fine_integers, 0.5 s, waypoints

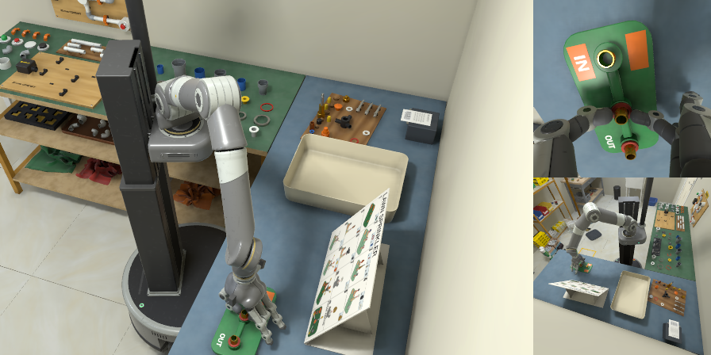R 276 -563 35, -1 -7 -100, 84 -55 3, 26, tips 0 -26 158, 30 106 172, 0 23 160, -30 101 173. Base. Camera 337 -1371 1413, 0 70 -71, 100 -1 0
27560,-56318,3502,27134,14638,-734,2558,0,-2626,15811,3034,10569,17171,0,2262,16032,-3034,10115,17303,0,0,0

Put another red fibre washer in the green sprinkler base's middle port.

27542,-56264,3528,27129,14636,-732,2751,0,-2822,15815,3034,10711,17127,0,2416,16046,-3034,10084,17319,-5,0,0
